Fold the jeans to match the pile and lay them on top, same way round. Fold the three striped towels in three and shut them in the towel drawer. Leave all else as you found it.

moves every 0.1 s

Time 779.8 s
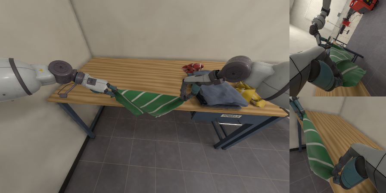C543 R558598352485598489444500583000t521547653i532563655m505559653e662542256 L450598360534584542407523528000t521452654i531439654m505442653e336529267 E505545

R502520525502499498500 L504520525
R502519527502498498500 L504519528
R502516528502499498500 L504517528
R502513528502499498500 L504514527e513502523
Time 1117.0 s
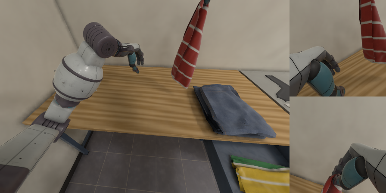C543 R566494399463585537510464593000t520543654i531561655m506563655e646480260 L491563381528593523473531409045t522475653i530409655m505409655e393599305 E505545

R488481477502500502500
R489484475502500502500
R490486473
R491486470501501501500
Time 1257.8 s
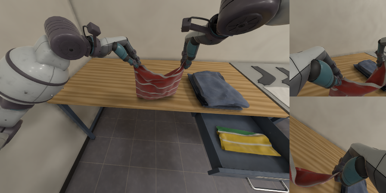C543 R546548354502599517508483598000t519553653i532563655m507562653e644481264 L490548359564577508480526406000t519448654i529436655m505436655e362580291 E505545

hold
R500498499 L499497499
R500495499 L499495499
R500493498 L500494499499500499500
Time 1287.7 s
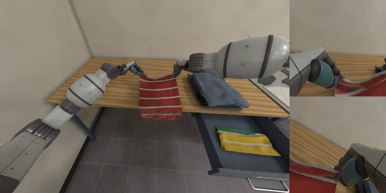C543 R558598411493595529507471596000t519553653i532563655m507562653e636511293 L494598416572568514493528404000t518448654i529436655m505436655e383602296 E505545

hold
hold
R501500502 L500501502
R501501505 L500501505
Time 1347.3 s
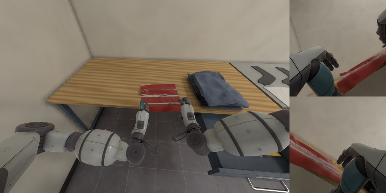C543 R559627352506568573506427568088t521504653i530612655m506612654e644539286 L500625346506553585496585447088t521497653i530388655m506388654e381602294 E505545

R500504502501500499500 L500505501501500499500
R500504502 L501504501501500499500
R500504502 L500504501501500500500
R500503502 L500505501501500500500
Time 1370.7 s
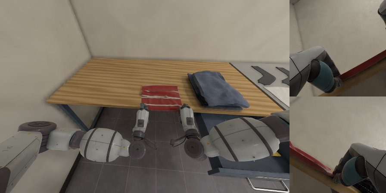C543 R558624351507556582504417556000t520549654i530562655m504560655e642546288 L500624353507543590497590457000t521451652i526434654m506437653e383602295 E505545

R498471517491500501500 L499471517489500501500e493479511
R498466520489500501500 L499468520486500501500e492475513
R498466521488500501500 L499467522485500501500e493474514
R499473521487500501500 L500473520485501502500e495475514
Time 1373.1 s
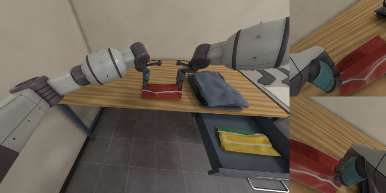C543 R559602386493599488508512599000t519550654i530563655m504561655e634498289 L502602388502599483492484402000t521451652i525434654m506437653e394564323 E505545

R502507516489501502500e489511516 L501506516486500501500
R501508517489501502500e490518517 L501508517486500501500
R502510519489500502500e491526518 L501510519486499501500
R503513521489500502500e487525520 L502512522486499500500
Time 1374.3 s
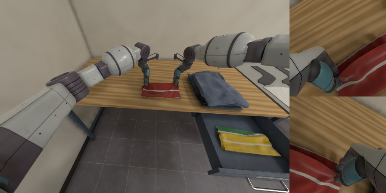C543 R561616406484589458507544590000t519550654i530563655m504561655e619519309 L503616408502584446493447416000t521451652i525434654m506437653e420564333 E505545

hold
hold
hold
R500500501 L501499500
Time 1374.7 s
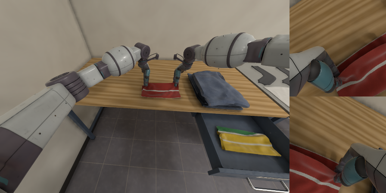C543 R561616406484589458507544590000t519550654i530563655m504561655e619519308 L503616407502584446493447416000t521451652i525434654m506437653e419564332 E505545

L501499501
hold
hold
hold
hold
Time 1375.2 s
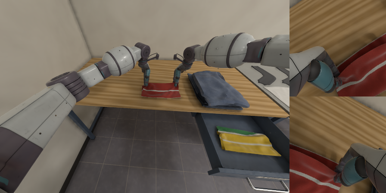C543 R561616406484589458507544590000t519550654i530563655m504561655e619519309 L503616408502584446493447416000t521451652i525434654m506437653e420564332 E505545

hold
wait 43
R500500501t505529488i499482492m502493495 L500501501501500500500t503477491i503518493m500506497
R501501502501500500500t503511494i500497497m502505498e502504499 L500501502t502493497i503505497m500495500
R500502504502500500500t502490499i500513501m501513499e502505499 L500502504502500500500t500510500i503488500m500487500
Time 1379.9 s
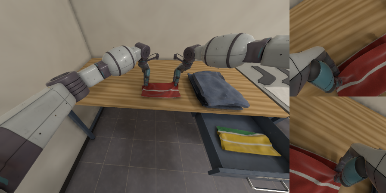C543 R561616407484590458507543590000t520551653i531565655m505565654e619520308 L503616408502585447493448415000t522451652i528432654m506435653e420564332 E505545

R501503505502500499500t501481500i499518501m501517500e501504499 L501502505503500500500t499516501i503484500m500480501
R500501506503500499500t502479501i499520499m501517500e500502500 L501500506503500499500t499519501i502483500m500482501
R500501506503500500500t501488501i500511499m500511501 L500500506502500499500t500511501i501491500m500491501
R500499507503500500500t500497500i500504499 L500499507503499500500t500503500i500498500
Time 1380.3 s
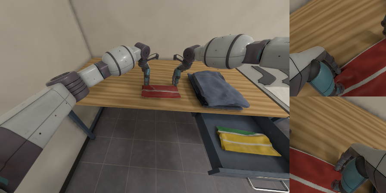C543 R561616409485591462507540592031t521532653i530584654m506582654e619521308 L504616411503587450493451413031t521468653i530416654m506416654e420564332 E505545

R500500506502500500500t500501500 L501500506503500500500
R500500506503500500500i500499500e501504500 L501500506503500500500
R500500507503500500500e501505500 L501499507503500500500
R501499507503500500500e500504501 L501499506503500500500
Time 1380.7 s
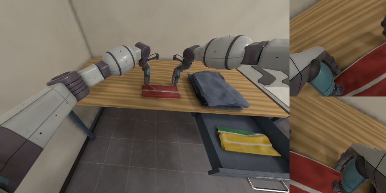C543 R561617412485593465507536593031t521533653i530584654m505583655e619523309 L504616414503589454493454411031t521467653i530417654m506416654e420563332 E505545

R500499507503500500500e500502500 L501499506503500499500
R500497507503500500500e500503501 L500497507503500499500
R500499506503500499500e500505501 L500498507503500500500
R500498507503500499500e500505501 L501498507503500500500
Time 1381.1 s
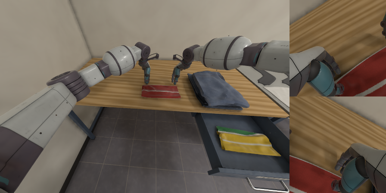C543 R561616415486594469507533594030t521533653i530583654m505583655e619524309 L504616417503591458493458410030t521467653i530417654m506416654e421563333 E505545

R500496508503500500500e500502500 L501496507
R500498506502500500500e500503500 L500499505502500500500
R500497505e500503500 L501497505
R500499502501500500500e501502499 L500499503
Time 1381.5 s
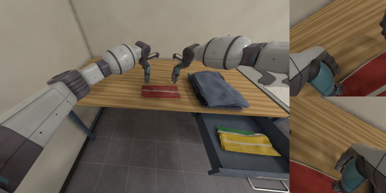C543 R561615418486595472508530595030t521533653i530583654m505583655e619526309 L505615419503592460493461408030t521467653i530417654m506416654e421562333 E505545

hold
hold
L501501499
hold
hold
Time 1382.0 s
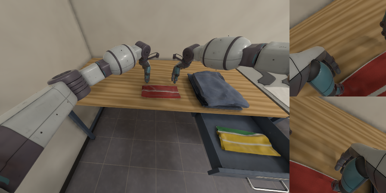C543 R561615418486595472508529595030t521533653i530583654m505583655e619526309 L505615420503592460493461408030t521467653i530417654m506416654e422562333 E505545

hold
L500500499
hold
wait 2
R500495500502500499500t500497500i500503500m500503500 L500494500503500500500t500504500i500496500m500497500
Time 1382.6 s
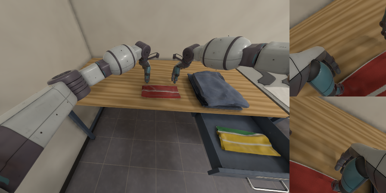C543 R561615418486595472507529595030t521533653i530583654m505583655e619526309 L505615419503592460493461408030t521467653i530417654m506416654e421563333 E505545

R499489499504500498500t500493500i500507500m500507500 L501489500506500500500t500507500i500492500m500493500
R498483498507499497500t500490500i500510500m500510500 L502483499509500500500t500510500i500490500m500490500
R496482497508499497500t500489500i500511500m500511500 L503483498510500500500t500511500i500489500m500489500
R496487496509500496500t500489500i500511500m500511500 L502486497512501501500t500512500i500489500m500489500
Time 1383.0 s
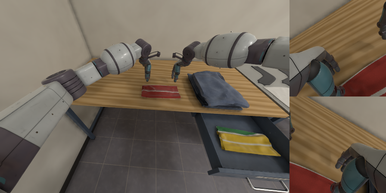C543 R560610418489598481508520598050t521523653i530593654m505593655e621521307 L506609420503596472493472404050t521477653i530406654m506406654e417561332 E505545

R496493496509500496500t500491500i500508500 L501493496512501501500
R494498491508499495500t500495500 L502498490512500501500
R494500486507499495500 L502500485511500501500
R495500485505499495500 L502500484509501502500e484501495
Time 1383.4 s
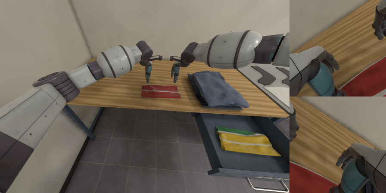C543 R558608415496600493508507599065t521515653i530601654m505601655e624516304 L506607416501599489493489401066t521485653i530399654m506399654e409563329 E505545

R497499487504500497500 L501500486506500501500
R497500493502500498500 L502500492503500500500
hold
hold
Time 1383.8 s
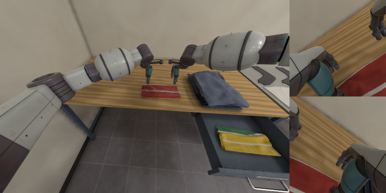C543 R557607412500600497508503600065t521515653i530601654m505601655e626514302 L507607413500600496493496400066t521485653i530399654m506399654e406563329 E505545

hold
R500509499 L500509499501500500500
R500518498501500500500 L499518498
R500523498 L499524497501500500500
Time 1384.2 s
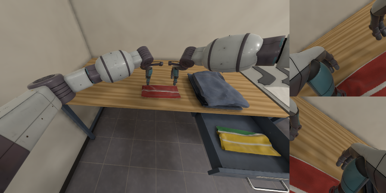C543 R558611412500600497508503600065t521515653i530601654m505601655e625516303 L506611413500600496492496400066t521485653i530399654m506399654e405565328 E505545

R499522499501500500500 L499523498502500500500
R499522499501500500500 L500522498e497508496
R499520498e500514502 L499521498501500500500
R499513499501500500500 L499512499501500500500
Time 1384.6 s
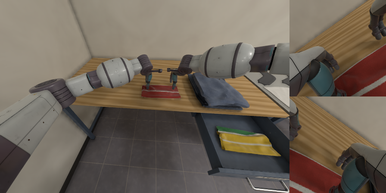C543 R557619411500600498508502600065t521515653i530601654m505601655e625521304 L506619412500600498492498400066t521485653i530399654m506399654e405569326 E505545

R500505500 L500505499
hold
L500500500
hold
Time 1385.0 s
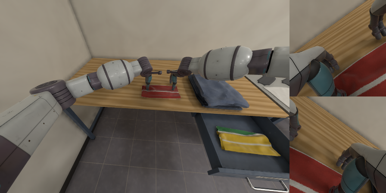C543 R557622411500600499508501600065t521515653i530601654m505601655e625522304 L506622412500600499492499400066t521485653i530399654m506399654e404570326 E505545

hold
R500501500 L500501500
R500502500 L500502500
R500503500 L500503500
R500503500 L500504500
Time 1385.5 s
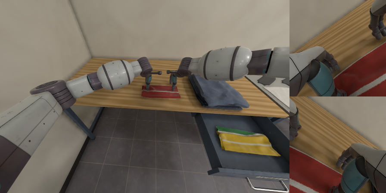C543 R557622411500600499508501600065t521515653i530601654m505601655e625523304 L506622412500600499492499400066t521485653i530399654m506399654e404570326 E505545

R500504500 L500504500
R500504500 L500503500
R500503500 L500503500
R500503500 L500503500
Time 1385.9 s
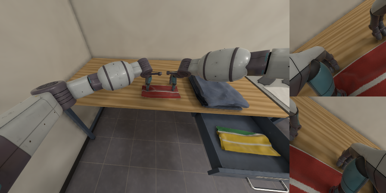C543 R557624411500600499508501600065t521515653i530601654m505601655e625523304 L506624412500600499492499400066t521485653i530399654m506399654e405571326 E505545

R500504500 L500504500
R500504500 L500504500
R500504500
R500504500
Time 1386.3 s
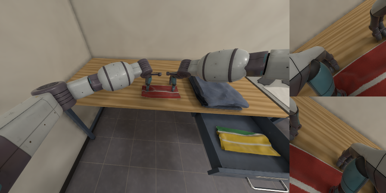C543 R557625411500600499508501600065t521515653i530601654m505601655e625524305 L506624412500600499492499400066t521485653i530399654m506399654e405572326 E505545

R500505500
Rm501501500
Rt501499500 Lt501500501
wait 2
Rt501504500i500496500m500497500 L500504500t500496500i500504500m500503500
R500505499t501505500i500495500m500495500 L500504498i500505500m500505500
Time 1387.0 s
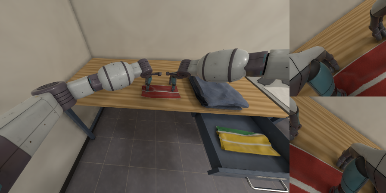C543 R557625411500600499508501600064t521515653i530600655m506600654e625524305 L506624412500600499492499400064t521484654i530400654m506400654e405571326 E505545

R500504498i500495500 L500504497
R501504497t501505500i500495500m500495500 L500504498t501496500i500505500m500505500
R501505497t501505500i500495500m500495500 L500504498t501496500i500505500m500505500
R500505497i500495500m500495500 L500504497t501496500i500505500m500505500
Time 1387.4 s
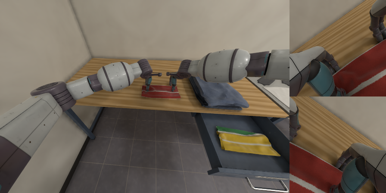C543 R557625410500600499508501600055t521519653i530595655m506594654e625524305 L506624411500600499492499400056t521481653i530404654m506406654e404572326 E505545

R500504497t500504500i500495500m500495500 L499504497t501496500i500505500m500505500
R500504497t500504500i500495500m500495500 L499504498t501496500i500505500m500505500
R500505498t501504500i500495500m500495500 L500504498t501496500i500505500m500505500
R501505498t501504500i500495500m500495500 L500504497t500496500i500505500m500505500
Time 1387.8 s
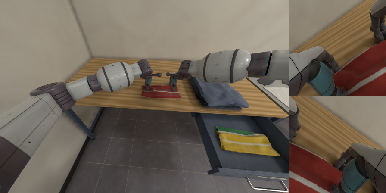C543 R557625409500600499508501600044t521524653i530590655m506587654e626524304 L506624410500600499492499400044t521476653i530409655m506413654e404572325 E505545

R501505497t501504500i500495500m500495500 L500504497t501496500i500505500m500505500
R500505497t501504500i500495500m500495500 L499504498t501496500i500505500m500505500
R500505497t500504500i500495500m500495500 L499504498t501496500i500505500m500505500
R500505497t501504500i500494500m500495500 L499505498t501496500i500505500m500505500
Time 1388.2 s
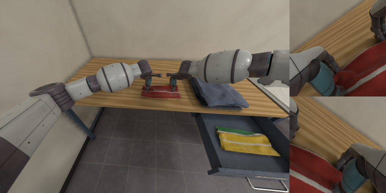C543 R557625408500600499508501600034t521528653i530585655m506581655e626523304 L506624409500600499492499400035t521471653i530414655m506419654e403572325 E505545

R501505497i500494500m500495500 L499505497t501495500i500506500m500505500
R501504497t501504501i500494500m500495500 L500504497t501495500i500506500m500505500
R501505497i500494500m500495500 L500504497t500495500i500506500m500505500
R501505497t500504501i500493500m499495500 L500505497t500495500i500507500m500505500
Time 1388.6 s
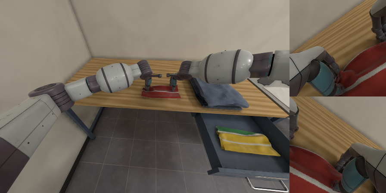C543 R557625406500600499508501600023t521533653i530578655m506575655e627523303 L506624408500600499492499400025t521467653i530419655m506424655e402572325 E505545

R501505497t501505500i500493500m499495500 L499505497t501495500i500507500m500505500
R500505497t500505500i500493500m500495500 L499505497t501495500i500508499m500505500
Rt500506500i500493500m500495500 L499505498t501495500i500508499m500505500
R501505498t501505500i500493499m500494500 L500505498t500495500i500507499m500506500
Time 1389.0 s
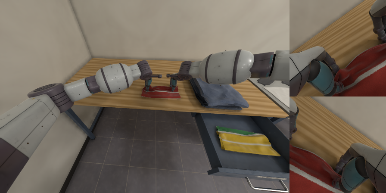C543 R556625405500600499508501600011t520538654i530570656m506569655e627523303 L506624406500600499492499400013t521462653i530427655m506430655e402573324 E505545

R501505498t501506500i500492499m500494500 L500504498t500495500i500506500m500505500
Rt501507500i500492499m500494500 Lt500494500i500505500m500506500
Rt501503499i500496498m500497499 L499505500t501494500i500506500m500506500
Rt502514496i499490496m501495497 Lt501493499i500506499m500506499
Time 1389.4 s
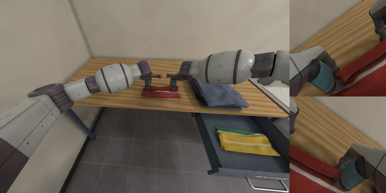C543 R556625405500600499508501600003t521541654i530565655m505564655e628523303 L506624406500600499492499400004t521458654i530432655m506436656e402573324 E505545

R501505500t503525492i499484494m501491496 Lt501498499i500507499
Rt504533488i499480492m501489495 Lt501491498i500506498m500504498
Lt502480494i499512495m501507496
Ri500481491 Lt504469489i499517492m501510494
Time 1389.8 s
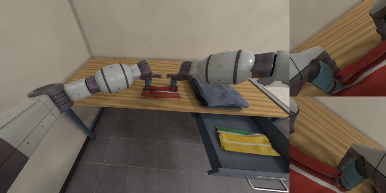C543 R556625405500600499508501600000t520543654i526563654m506563655e628523302 L506624406500600499492499400000t521456654i530435655m506437655e402573324 E505545

L500504500t504467487i499520491m501512494
Rm501489494 L500504500
hold
hold
hold
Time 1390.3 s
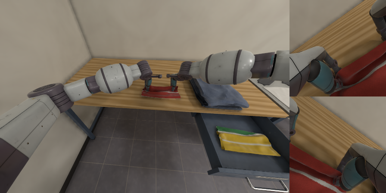C543 R556625405500600499508501600000t519543653i525563654m506563655e628523302 L506624406500600499492499400000t521456653i535438654m505437655e402573324 E505545

R502500499 L499499498
R502494497 L499493497
R502485493 L499485495
R501477490 L499478492501501501500
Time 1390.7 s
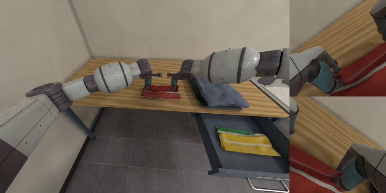C543 R557621402500600499508501600000t520543653i525563654m506563655e629521300 L505620404500600499492499400000t521455653i535438654m505438655e401572323 E505545

R500475488 L499476490
R500477487 L499477489
R500479487500500500500 L498480488e494489501
R499479485 L498481486
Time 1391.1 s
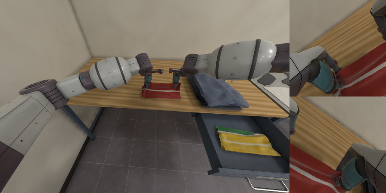C543 R556611397500600500508500600000t520543653i525563654m506563655e633515296 L505610399499600500492500400000t521455653i535438654m505438655e398568324 E505545

R499479483e510492488 L498480485
R499479482500500500500 L499479484500500500500
R499479483 L499480485
R499478485 L499480486
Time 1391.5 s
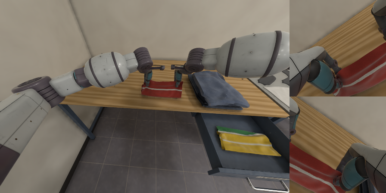C543 R556601390500600500508500600000t520543653i525563654m506563655e637511291 L505601392500600501492501400000t521455653i535438654m505438655e395565324 E505545

R499478486 L498479488e496488501
R499478487 L498477489e497486502
R499476488 L499476489e498487502
R499478488 L499478490
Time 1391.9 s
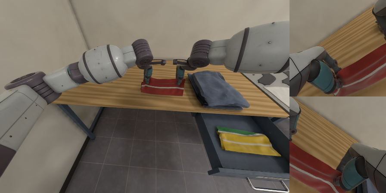C543 R555592384500600500508500600000t520543653i525563654m506563655e639506287 L504592387500600500492500400000t521455653i535438654m505438655e394560324 E505545

R500481491 L499481492
R500487493 L500487495
R501493497 L500493498
hold
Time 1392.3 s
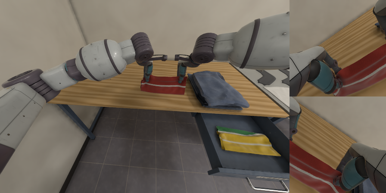C543 R555587382500600500508500600000t520543653i525563654m506563655e641503284 L504587386500600500492500400000t521455653i535438654m505438655e394557325 E505545

hold
R500500501
hold
hold
hold
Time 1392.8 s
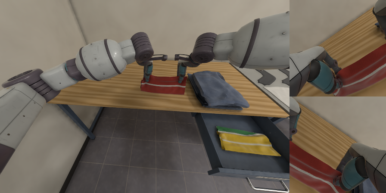C543 R555587382500600500508500600000t520543653i525563654m506563655e640503284 L504587386500600500492500400000t521455653i535438654m505438655e394557325 E505545

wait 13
R499498498 L500498499
R499495497 L500495497
R498493497 L501494496
R498494497501500499500 L501495497
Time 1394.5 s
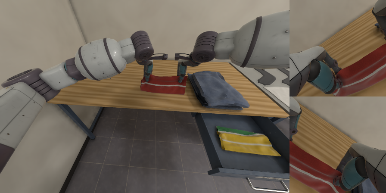C543 R555586381500600500508500600000t520543653i525563654m506563655e641502283 L504586385500600500492500400000t521455653i535438654m505438655e394557325 E505545

R498496498 L501497498
R499499500500500500500
hold
hold
